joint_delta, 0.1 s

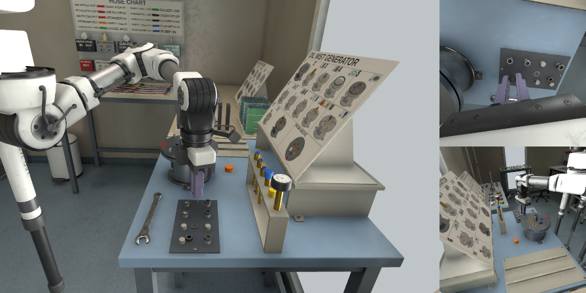R joints -53 107 84 132 74 83 93, 579 -94 908, 1 0 -100, 13 -99 0, 14. Torso joints 575. Camera 485 -579 1237, 26 88 -40, 96 -26 5

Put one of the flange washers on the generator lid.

R450518425498437541534499
